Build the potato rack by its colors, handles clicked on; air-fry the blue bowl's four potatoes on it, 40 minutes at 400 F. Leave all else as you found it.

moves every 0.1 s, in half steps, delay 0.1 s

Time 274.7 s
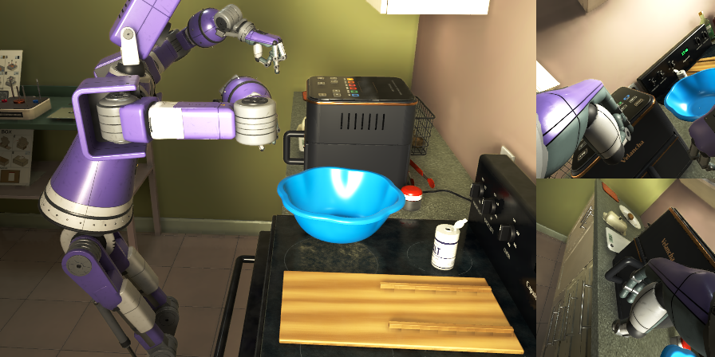C525 R500635610519598498554491584037t515521624i524572625m507573625r490540566e495587516 L507585637534593485415537537000t521456580i517452625m506456574r490460566e418577699

hold
hold
hold
hold
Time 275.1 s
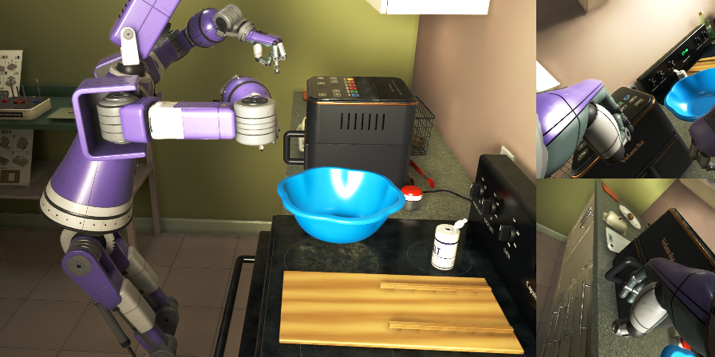C525 R500635610519598498554491584037t515521624i524572625m507573625r490540566e495587516 L507585637534593485415537537000t521456580i517452625m506456574r490460566e418577699

hold
hold
hold
hold
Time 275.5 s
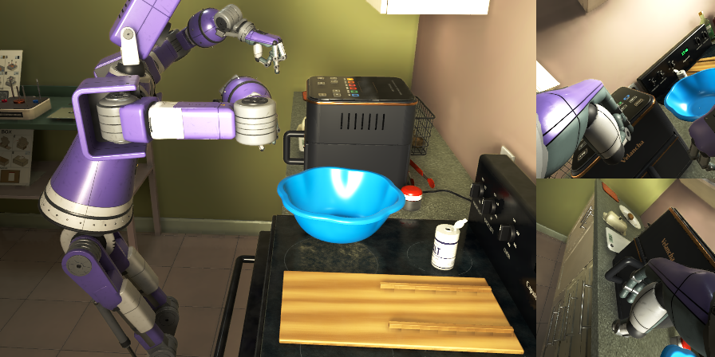C525 R500635610519598498554491584037t515521624i524572625m507573625r490540566e495587516 L507585637534593485415537537000t521456580i517452625m506456574r490460566e418577699

hold
hold
hold
hold
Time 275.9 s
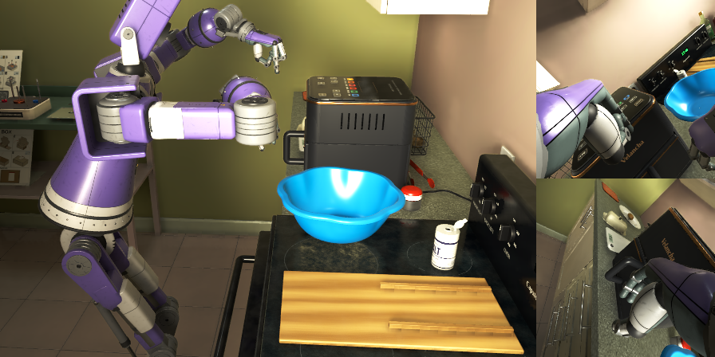C525 R500635610519598498554491584037t515521624i524572625m507573625r490540566e495587516 L507585637534593485415537537000t521456580i517452625m506456574r490460566e418577699

hold
hold
hold
hold
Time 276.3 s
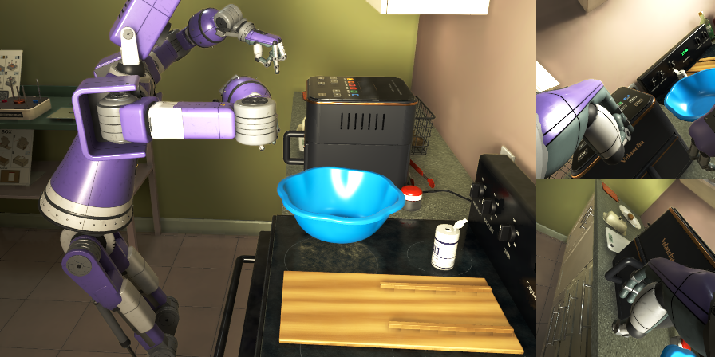C525 R500635610519598498554491584037t515521624i524572625m507573625r490540566e495587516 L507585637534593485415537537000t521456580i517452625m506456574r490460566e418577699

hold
hold
hold
hold
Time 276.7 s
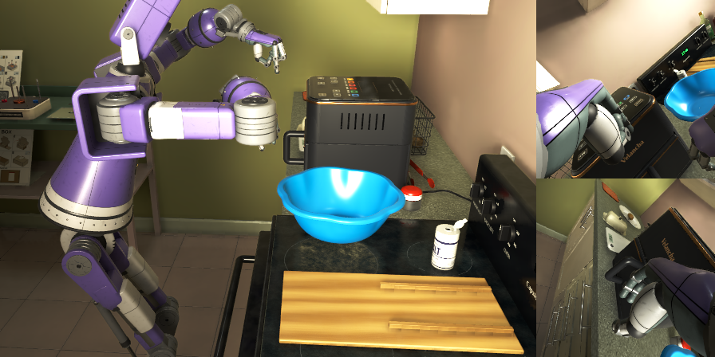C525 R500635610519598498554491584037t515521624i524572625m507573625r490540566e495587516 L507585637534593485415537537000t521456580i517452625m506456574r490460566e418577699

hold
hold
hold
hold
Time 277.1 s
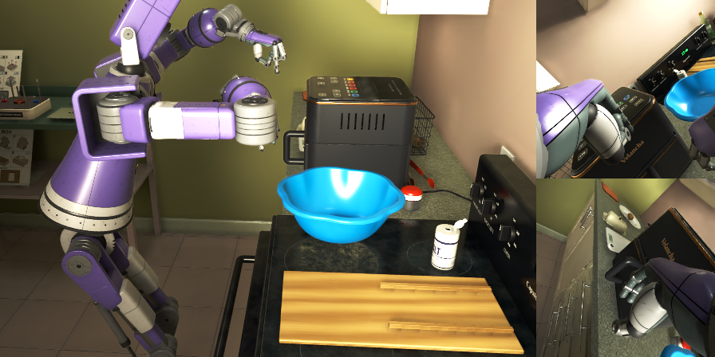C525 R500635610519598498554491584037t515521624i524572625m507573625r490540566e495587516 L507585637534593485415537537000t521456580i517452625m506456574r490460566e418577699

hold
hold
hold
hold
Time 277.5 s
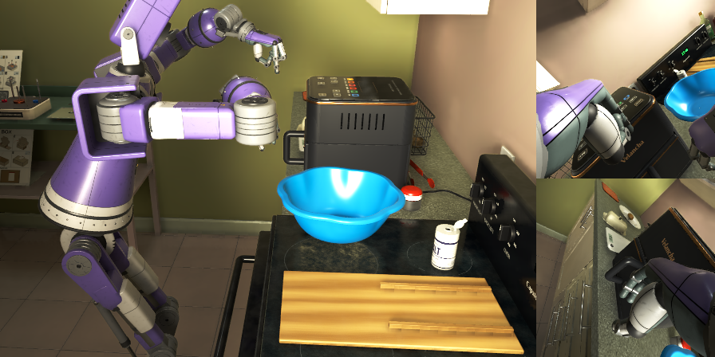C525 R500635610519598498554491584037t515521624i524572625m507573625r490540566e495587516 L507585637534593485415537537000t521456580i517452625m506456574r490460566e418577699

hold
hold
hold
hold
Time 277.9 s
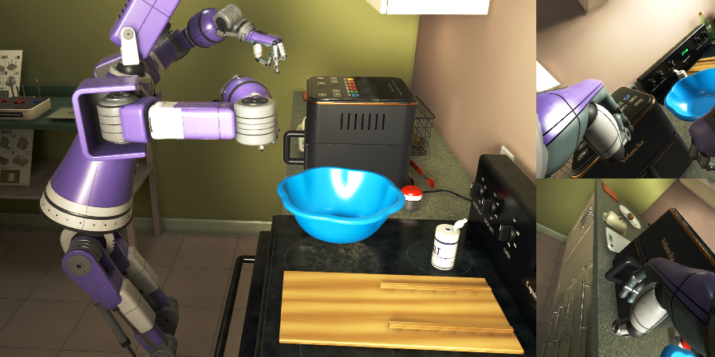C525 R500635610519598498554491584037t515521624i524572625m507573625r490540566e495587516 L507585637534593485415537537000t521456580i517452625m506456574r490460566e418577699

hold
hold
hold
hold
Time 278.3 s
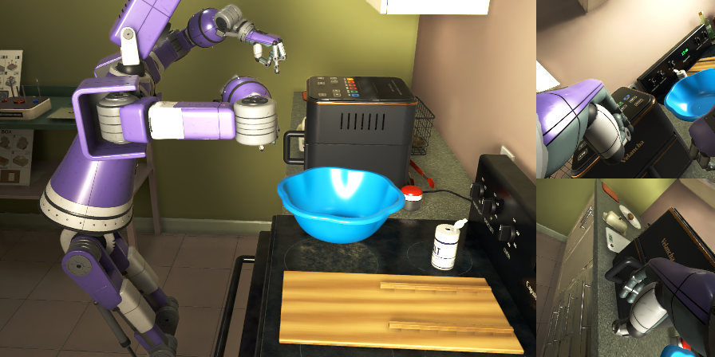C525 R500635610519598498554491584037t515521624i524572625m507573625r490540566e495587516 L507585637534593485415537537000t521456580i517452625m506456574r490460566e418577699

hold
hold
hold
hold
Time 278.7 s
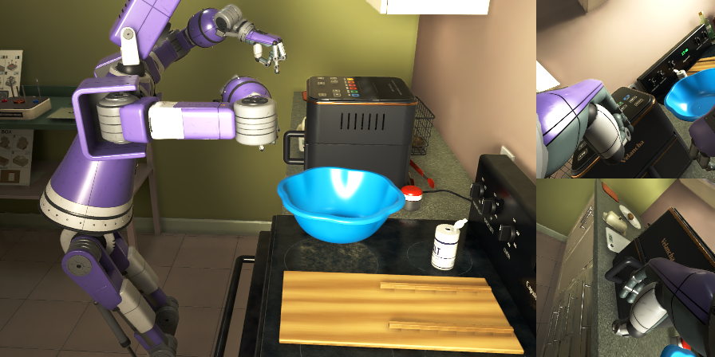C525 R500635610519598498554491584037t515521624i524572625m507573625r490540566e495587516 L507585637534593485415537537000t521456580i517452625m506456574r490460566e418577699

hold
hold
hold
hold
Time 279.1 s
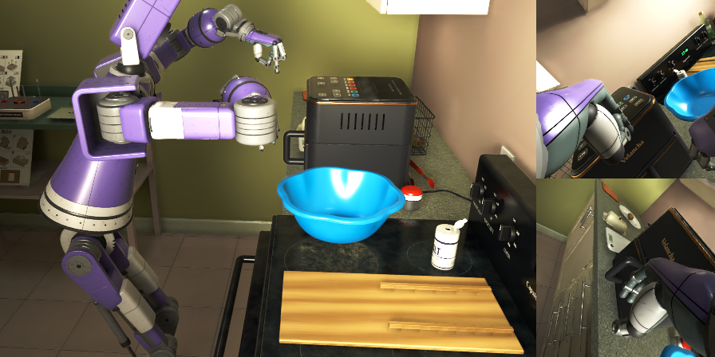C525 R500635610519598498554491584037t515521624i524572625m507573625r490540566e495587516 L507585637534593485415537537000t521456580i517452625m506456574r490460566e418577699

hold
hold
hold
hold
